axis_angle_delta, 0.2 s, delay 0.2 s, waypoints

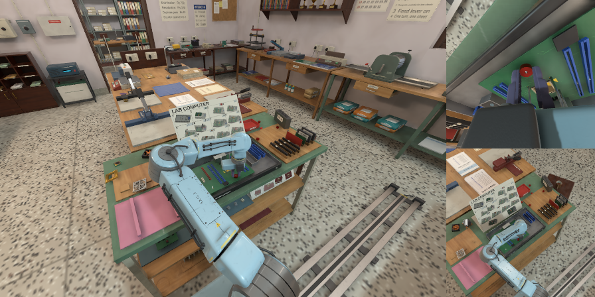R 488 -238 37, 0 -1 -100, 40 92 -1, 18. Base. Camera 13 139 666, 67 -41 -62, -52 -85 0

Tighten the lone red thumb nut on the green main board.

position: 0.0 0.0 0.2; rotation: 0.92 -0.18 0.34 0.3; gripper: 2.9
base: 0.0 0.0 0.0
